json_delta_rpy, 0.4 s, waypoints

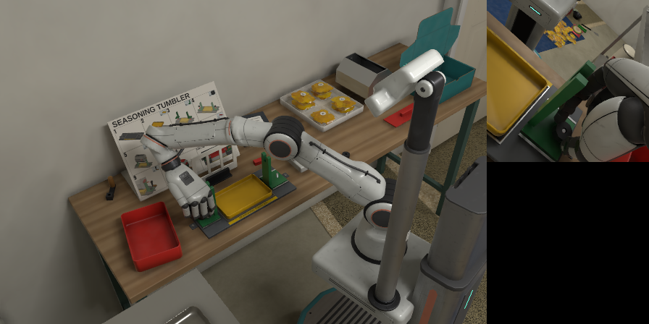R 545 316 41, 0 -1 -100, -100 0 0, 1, tips 7 51 176, 34 84 178, 9 62 99, -14 58 89, -31 58 80. Base. Camera -387 925 1218, 57 -50 -66, -70 -71 -7

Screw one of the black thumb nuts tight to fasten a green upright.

{"arm": {"position": {"x": 0.1, "y": 0.4, "z": 0.4}, "rotation": {"roll": 0.1, "pitch": -0.1, "yaw": -0.2}, "grip": 0.00, "thumb": {"thumb_x": 17.8, "thumb_y": 8.3, "thumb_z": -3.4}, "index": {"index_x": -10.6, "index_y": -7.9, "index_z": -3.2}, "middle": {"middle_x": 0.0, "middle_y": -0.1, "middle_z": -0.8}, "ring": {"ring_x": -0.1, "ring_y": 0.0, "ring_z": -0.3}, "little": {"little_x": -0.3, "little_y": 0.1, "little_z": -0.9}}, "base": {"forward": 0.1, "left": 0.1, "turn_left": 0.0}}
